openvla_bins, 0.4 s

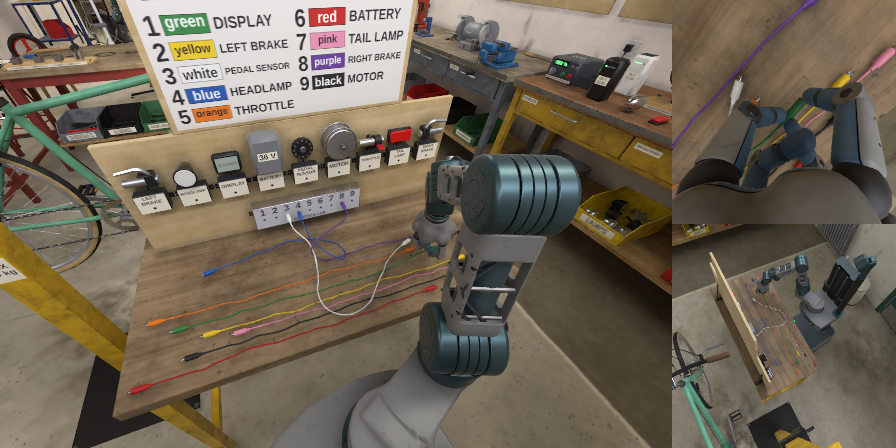R 273 71 828, 14 58 80, 33 73 -60, 2, tips 0 -9 156, 45 0 157, 0 13 157, 23 0 98. Base. Head -27 43. Camera 671, 0 -73 -69

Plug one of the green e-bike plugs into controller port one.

128 124 123 132 136 123 0 128 128 128 128 128 128 128 128 128 128 128 128 128 128 128 128 128
